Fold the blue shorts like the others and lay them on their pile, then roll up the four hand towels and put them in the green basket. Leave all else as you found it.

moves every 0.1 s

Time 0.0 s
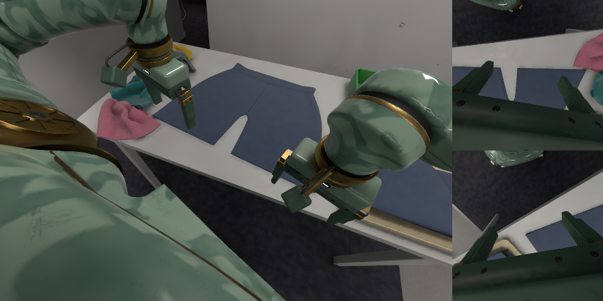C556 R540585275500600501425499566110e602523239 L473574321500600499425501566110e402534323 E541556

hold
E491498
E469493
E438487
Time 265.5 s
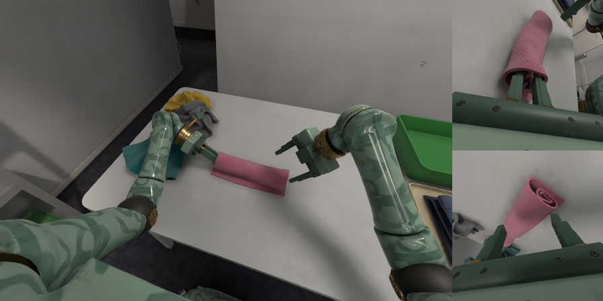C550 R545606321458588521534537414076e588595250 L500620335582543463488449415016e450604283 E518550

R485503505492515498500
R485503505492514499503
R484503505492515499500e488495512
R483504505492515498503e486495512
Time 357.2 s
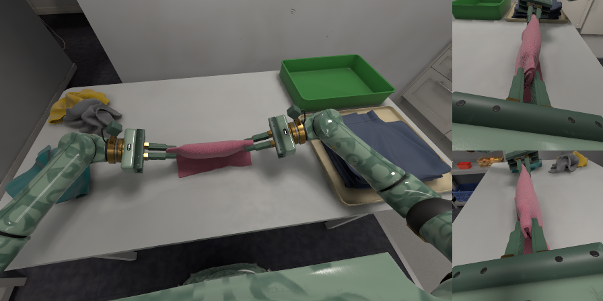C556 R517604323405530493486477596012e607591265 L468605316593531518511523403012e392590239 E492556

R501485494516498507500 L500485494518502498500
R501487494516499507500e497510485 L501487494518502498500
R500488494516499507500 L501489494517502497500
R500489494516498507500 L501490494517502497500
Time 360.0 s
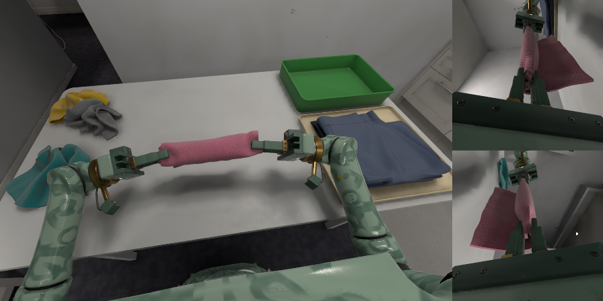C556 R518587310400493503505410458011e587610239 L470588304595493529494590543011e417609217 E492556

R500498498516500502500 L501498498516500502500
R500498498510500501500 L500499498510500501500
R500499499 L500500499504500501500
Le504501500
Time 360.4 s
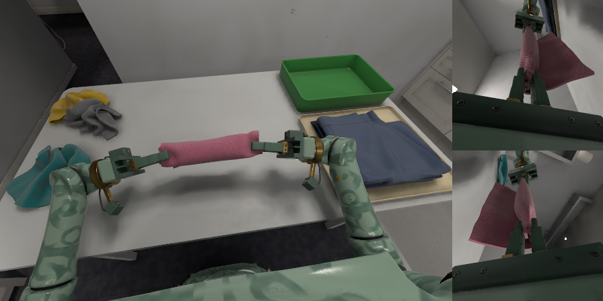C556 R518587310400491503506415448011e585611238 L470588303595491528492585553011e419610217 E492556

hold
R500500500501500500500
hold
hold
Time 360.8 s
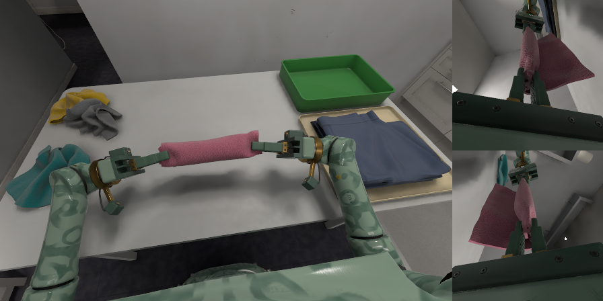C556 R518587310400491502506415447011e585611239 L470588303595491528493585553011e420610217 E492556

hold
hold
hold
hold
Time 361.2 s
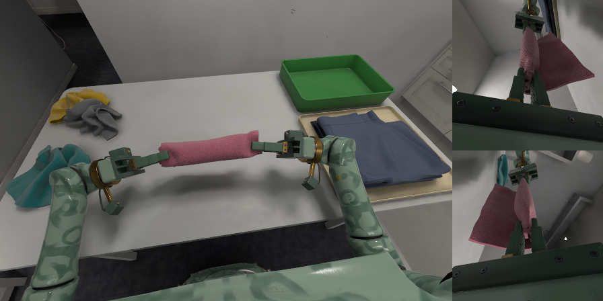C556 R518587310400491502506415448011e585611239 L470588303595491528493585553011e420610217 E492556

R500499499508500501500e492503500 L500499499508500501500
R500499498515500502500 L500499499515500502500
R500499499517500503500 L500498499517500502500
R501499499517500502500 L500498499518500502500
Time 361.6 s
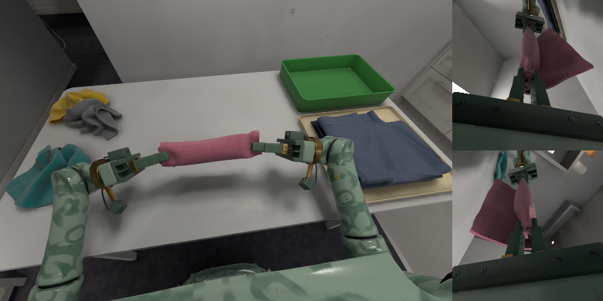C556 R518587309401488500509427432011e581611238 L470588303596488526490573568011e423611218 E492556

R500499499518500502500 L500499499518500502500
R500499500518500502500 L500500499517501502500
R500499500517500502500e489502504 L500500500517501503500
R500500500517500502500 L500500500517500503500
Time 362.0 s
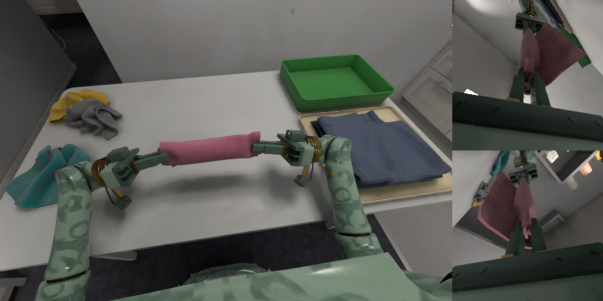C556 R518587309401485497510447416011e578612240 L470588303596485522489553584011e425612220 E492556

R500500499518500503500 L500500499517500502500e510502506
R500500499518500502500 L499500499518500502500
R500500500517500502500 L500500500518500502500
R500500500517500502500 L500500500517500503500
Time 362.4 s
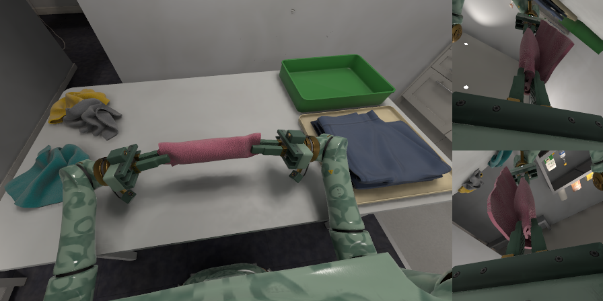C556 R518587309402483493512470405011e574613241 L470588303597482518487529595011e429612222 E492556

R501500500517500502500 L500500500517500503500
R501501499517500502500 L500501499518500502500
R500501499518500502500e491500506 L500500499518501502500
R500500500518500503500 L500500499517501503500
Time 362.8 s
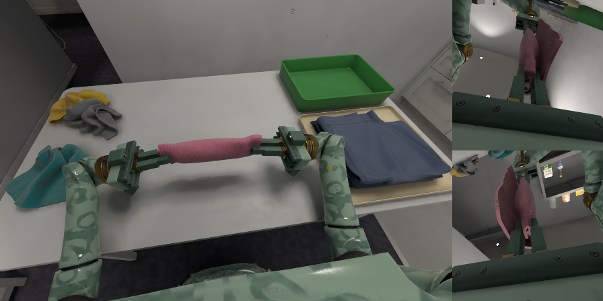C556 R518587309402482489512496401011e572613243 L470588303597482513487504599011e430612225 E492556

R500500500517499502500 L500501500517500503500e507500507
R500501499517500502500 L500501500517500502500
R500501499518500502500 L500500499517500502500
R500501500518500502500 L499501499517500502500
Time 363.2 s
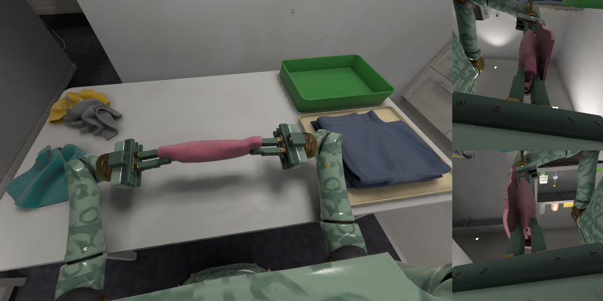C556 R518588309403483484512521403011e570612246 L470589303598482509487479597011e432612228 E492556

R500500500517500502500 L500501500518500502500
R500501499517500503500e493499505 L501501500518500503500
R500502499517500503500 L500501499517500503500
R500501500518500502500 L500502499517501503500
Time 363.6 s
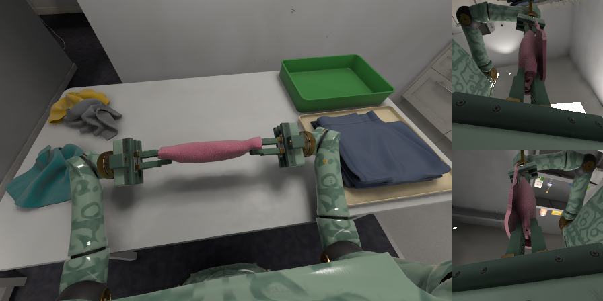C556 R518589309403484480511545411011e567612248 L470590303599484505488455588012e434612231 E492556

R500502500518500501500 L500502500517501503500e505499508
R500503500517499501500 L500502501517500503500
R501503500517499502500 L500503500517500503500
R500503501518500502500 L500504500518501503500
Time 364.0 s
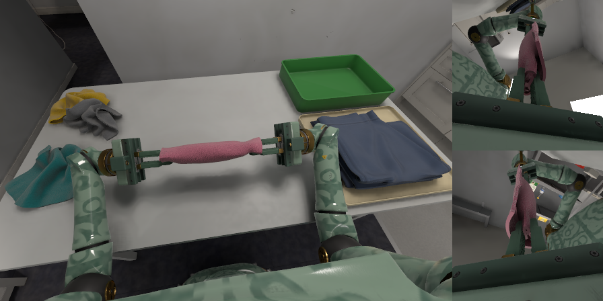C556 R518590310404488476510566426011e567612251 L470591303599487501491434574012e435611234 E492556

R500504501517500502500e502499505 L500504501518501503500
R500504501517500501500 L499504502517500503500
R501504501518500501500e504499505 L500504501517500504500
R500505501518500501500e506498505 L500505501517501504500e495498504
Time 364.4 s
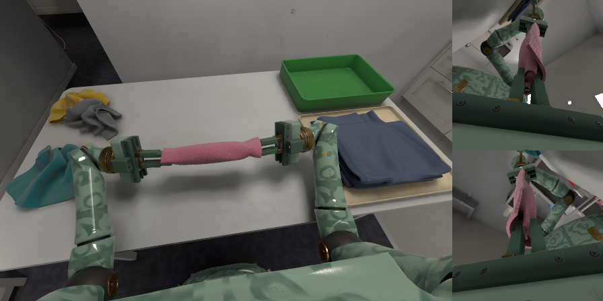C556 R518592310404492473509583445011e567611253 L470593304600492497495417555012e436611237 E492556

R500506502517499501500e507498505 L499505502517501503500e494498504
R500506502517499502500e506498505 L499505502516500503500e495499503
R500504501514500501500 L500504501513500503500e497499502
R500502501509500501500 L500503500510500502500e496499501
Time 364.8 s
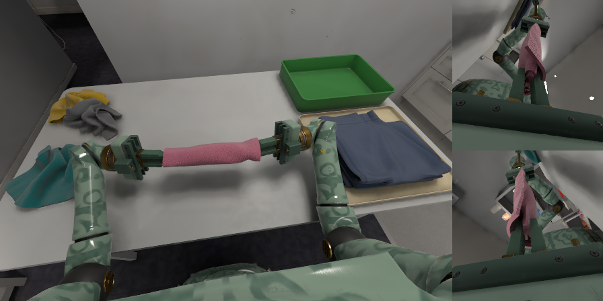C556 R518594311404497471508593464010e569610255 L470596305600497496498407537012e433610238 E492556

R500501500505500501500 L499501500
L499500500502500500500
hold
hold
hold
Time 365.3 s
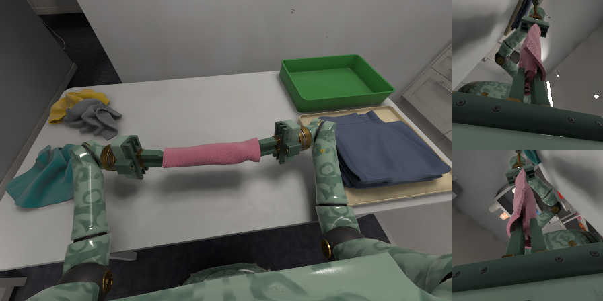C556 R518595311404497471507594466010e569610255 L469596305600497496498406534012e433610238 E492556

R500503501500501497500 L500504501499499503500
R500507503499501493500 L499508503497499506500
R500511506498502489500 L499512506495498510500
R499515508497503486500 L499515508493497513500
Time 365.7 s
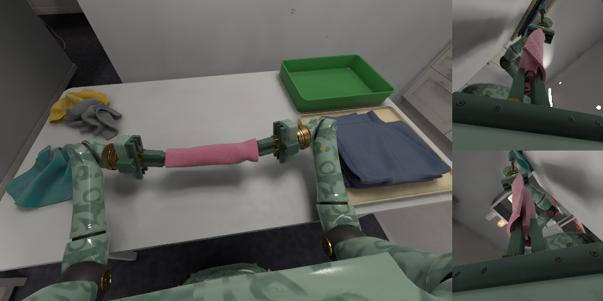C556 R518599313404507473517591463010e570610256 L469600307600507498507409540012e432610239 E492556

R499516508496503484500 L499516508492496515500
R500516508496503483500 L498516508492496515500
R500515508496504484500 L498515509492495514500
R499515509495505485500 L498514509491494514500e501499506
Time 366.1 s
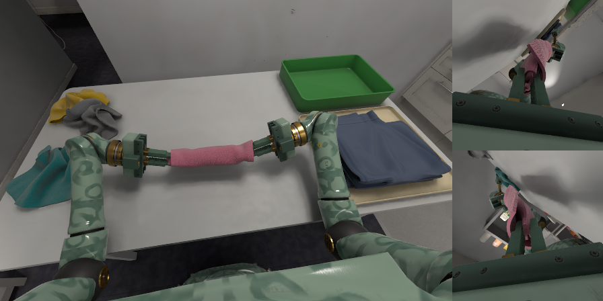C556 R517605317406527477535583456010e571609258 L469607311596527502522417552012e431609240 E492556

R499514510495506485500 L498514510491494514500
R499514511495506484500 L498514511491494513500
R498515514495506485500e495496510 L498514514491494512500
R498514517496506487500e492496512 L497514517492494511500
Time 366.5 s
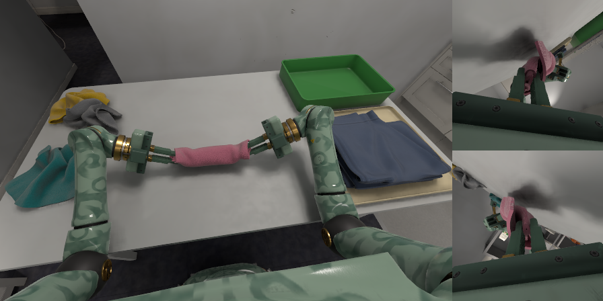C556 R516612323412544483546571446010e570608262 L469613317590544505531430564011e431608244 E492556

R499512516497505489500e493496511 L497512516494495509500
R500508512498504492500 L498508512496496507500
R500503506 L498503506
R501501502499501498500
